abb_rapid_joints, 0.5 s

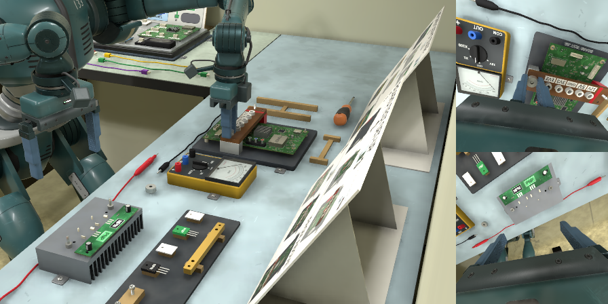R joints 107 54 -93 102 -78 98 -132, 451 -262 959, 0 0 -100, 0 -100 0, 110. L joints 101 36 -103 96 99 -83 75, 480 151 865, -1 0 -100, -28 96 0, 20. Torso joints 287. Base. Camera 1192 -788 1413, -54 71 -46, 80 61 0
T_ROB_R: MoveAbsJ [107.0,54.3,-93.1,101.8,-78.0,98.4,-131.9], vmax, fine, tool0;
T_ROB_R: g_MoveTo 110.0;
T_ROB_L: MoveAbsJ [100.6,35.8,-102.5,95.7,98.5,-83.1,74.7], vmax, fine, tool0;
T_ROB_L: g_MoveTo 19.5;
Set_torso [287.5];
Set_base [0.0,0.0,0.0];

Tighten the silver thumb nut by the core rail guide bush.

T_ROB_R: MoveAbsJ [106.6,54.4,-93.3,102.0,-78.4,97.9,-131.9], vmax, fine, tool0;
T_ROB_L: MoveAbsJ [97.4,36.1,-99.0,95.9,95.3,-85.2,7.4], vmax, fine, tool0;
T_ROB_L: g_MoveTo 0.1;
Set_torso [291.7];
